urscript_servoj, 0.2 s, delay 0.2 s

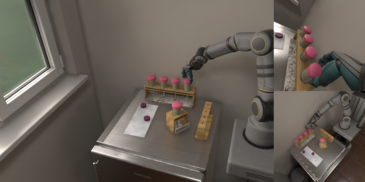R joints 65 14 35 112 -39 24 43, 449 -263 161, 0 0 -100, 71 -71 0, 44, tips 13 10 105, 18 67 106, 3 67 105. Torso joints 574. Base. Camera 177 933 906, 37 -75 -55, -92 -39 -8
servoj([1.1269, 0.2478, 0.6076, 1.9543, -0.6851, 0.4255, 0.7556])
rq_move(115)
set_thumb([0.013, 0.010, 0.105])
set_index([0.018, 0.067, 0.106])
set_middle([0.003, 0.067, 0.105])
set_torso([0.574])
set_base([0.000, 0.000, 0.0000])

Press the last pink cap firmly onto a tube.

servoj([1.1316, 0.2446, 0.6124, 1.9520, -0.6755, 0.4297, 0.7457])
rq_move(169)
set_thumb([0.014, 0.034, 0.100])
set_index([0.017, 0.051, 0.102])
set_middle([0.004, 0.057, 0.103])
set_base([0.000, 0.000, 0.0001])
